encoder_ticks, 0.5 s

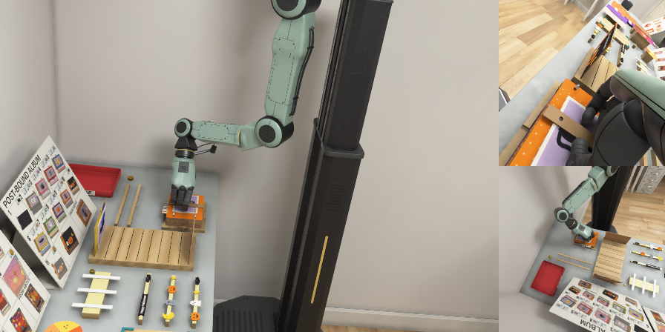R joints 32 -5 83 31 -98 -123, 340 -52 44, 0 0 -100, 2 100 0, 13, tips 22 33 128, 23 79 130, 8 52 89, -13 48 79. Torso joints 826. Base. Camera 316 1598 1071, -9 -88 -46, -99 4 12
2417,1991,2990,2405,937,653,13,22,33,128,23,79,130,8,52,89,-13,48,79,826,0,0,2048

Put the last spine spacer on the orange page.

2416,1990,2992,2405,937,653,5,22,38,128,23,72,130,8,52,89,-13,49,79,826,0,0,2048
